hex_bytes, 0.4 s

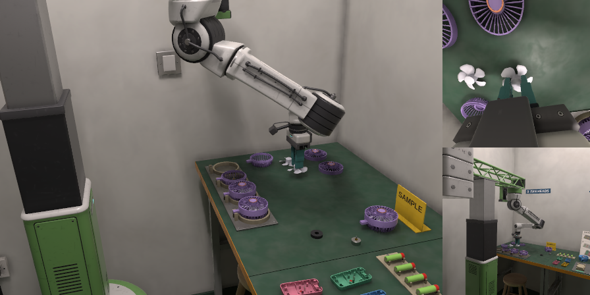R 244 623 1353, 0 100 0, 24 0 -97, 21. Base. Camera 672, -2 38 93, 100 4 0

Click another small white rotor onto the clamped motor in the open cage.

3BD7E96F2800800800E5B800800800
